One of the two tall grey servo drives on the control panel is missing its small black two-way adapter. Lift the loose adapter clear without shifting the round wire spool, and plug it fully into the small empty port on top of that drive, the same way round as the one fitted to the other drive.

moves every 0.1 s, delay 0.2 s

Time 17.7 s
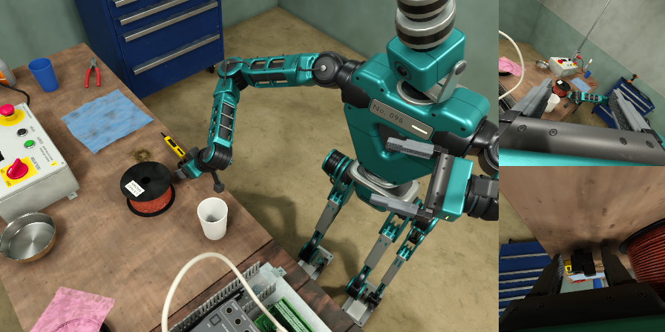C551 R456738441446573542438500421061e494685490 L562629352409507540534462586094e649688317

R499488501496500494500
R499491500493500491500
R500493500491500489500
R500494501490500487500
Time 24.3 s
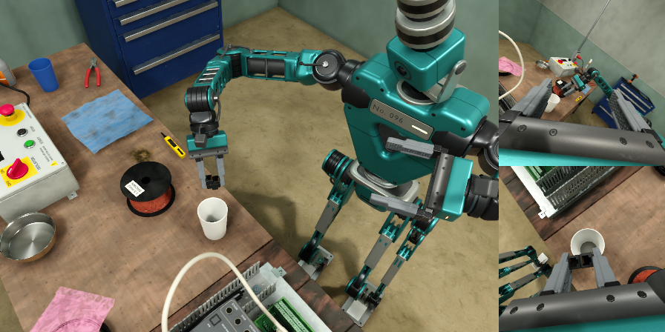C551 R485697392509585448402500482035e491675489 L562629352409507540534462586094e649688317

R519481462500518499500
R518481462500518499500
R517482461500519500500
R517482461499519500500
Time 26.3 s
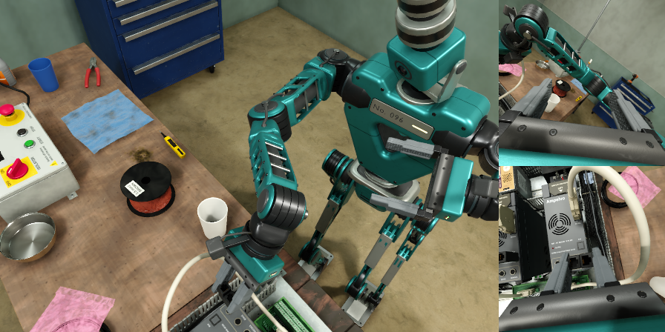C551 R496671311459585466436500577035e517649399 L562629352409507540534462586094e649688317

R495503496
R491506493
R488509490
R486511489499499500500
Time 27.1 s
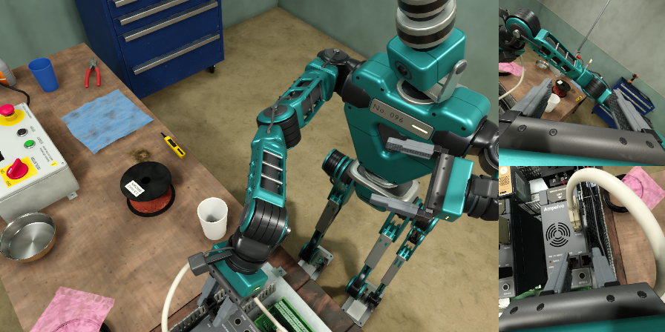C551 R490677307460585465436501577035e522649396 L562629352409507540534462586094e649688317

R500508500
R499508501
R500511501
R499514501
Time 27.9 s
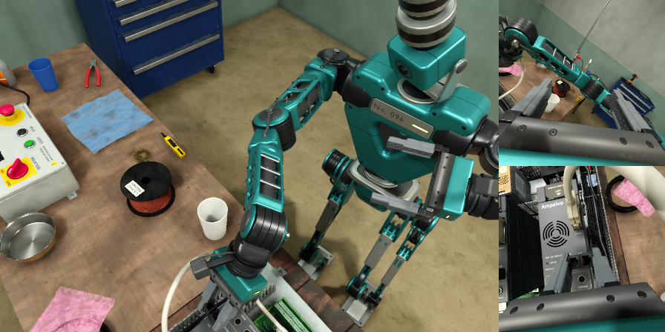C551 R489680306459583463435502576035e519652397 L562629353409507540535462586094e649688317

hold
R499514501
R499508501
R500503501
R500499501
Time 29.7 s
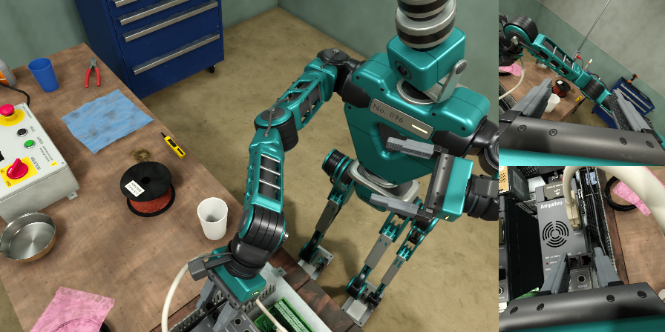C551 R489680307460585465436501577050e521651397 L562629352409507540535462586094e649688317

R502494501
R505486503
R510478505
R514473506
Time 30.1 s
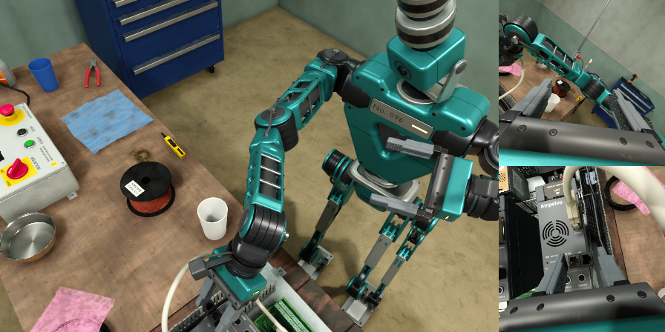C551 R490679307460585465436501577050e521650397 L562629352409507540535462586094e649688317

R520472504
R523475502
R520481500
R513488500
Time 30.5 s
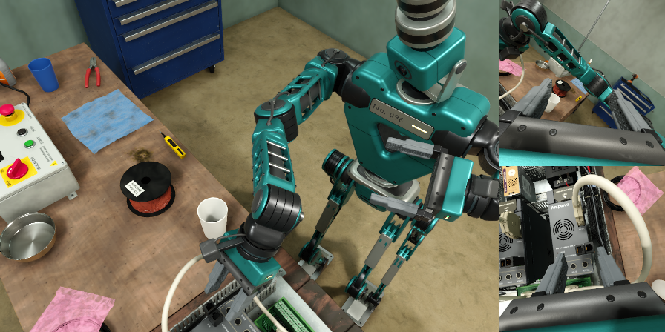C551 R496668309460585465436501577050e521645397 L562629352409507540535462586094e649688317

R506495500
hold
hold
hold
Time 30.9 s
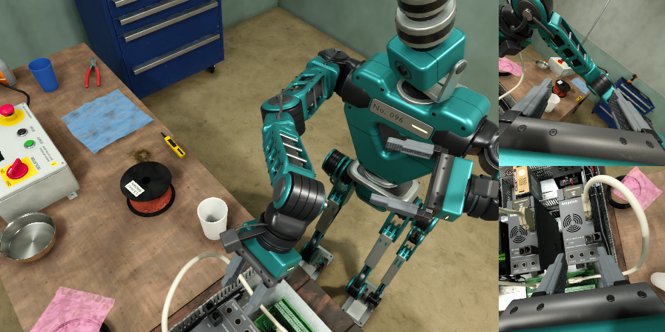C551 R502662309460585465436501577050e524642397 L562629352409507540535462586094e649688317

hold
hold
hold
R500500500
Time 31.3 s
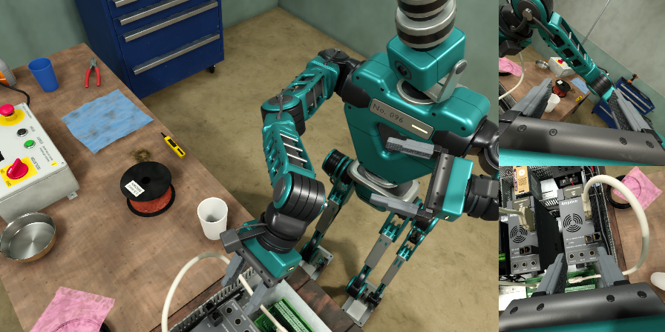C551 R502662309460585465436501577050e524642396 L562629352409507540535462586094e649688317

hold
hold
hold
hold
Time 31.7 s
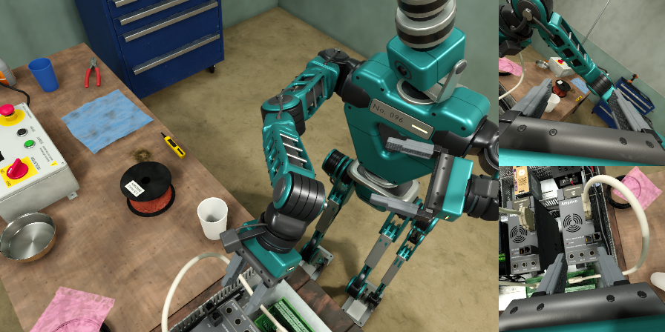C551 R502662309460585465436501577050e524642396 L562629352409507540534462586094e649688317

done
